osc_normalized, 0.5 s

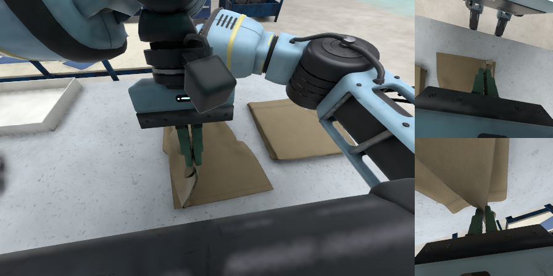R 689 23 83, 43 14 -89, -1 99 14, 8. L 314 -2 206, -35 1 -94, 1 100 1, 4. Base. Head -8 55. Camera 207 -10 411, 57 -8 -82, -14 -99 0

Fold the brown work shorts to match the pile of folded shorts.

[0.006, -0.030, -0.062, 0.185, 0.037, 0.007, 0.85, -0.002, -0.135, -0.256, 0.000, 0.000, 0.000, 1.00, 0.000, 0.000, 0.000, 0.000, 0.000]
